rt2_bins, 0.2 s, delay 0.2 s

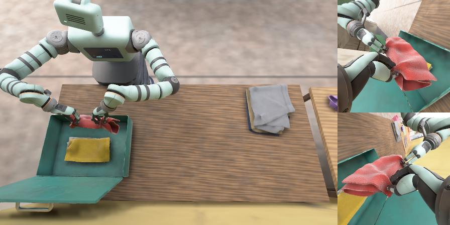R 542 -80 311, 42 0 -91, 0 100 0, 5, tips 15 33 104, 20 50 105, 4 50 105. L 543 64 313, 42 0 -91, 0 100 0, 5, tips 11 -40 102, 18 -54 105, 4 -61 105. Base. Camera 784 380 1135, -33 -1 -94, -1 100 -1

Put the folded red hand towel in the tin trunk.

0 128 128 128 128 128 128 255 128 128 128 128 128 128 128 128 128 128 128 128 128 128 128 255 128 128 128 128 128 128 128 128 128 129 102 128
